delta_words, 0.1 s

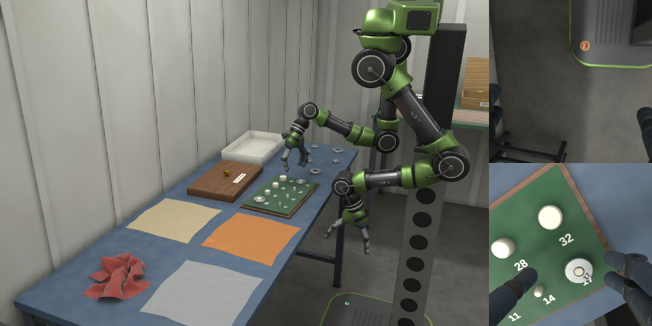R 203 736 1777, 3 100 1, 81 -3 59, 64, tips 0 -41 145, 12 40 146, -12 40 146. L 361 886 1411, -15 98 14, 86 20 -46, 126, tips 0 75 145, 12 -74 147, -12 -74 147. Base. Camera 1690, 0 38 93, 100 1 0

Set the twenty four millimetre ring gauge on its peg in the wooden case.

R right 35 away 42 tipaway 1 cw 4 open 2t500500500i500500500m500501500 L right 0 tipaway 0 B500500500
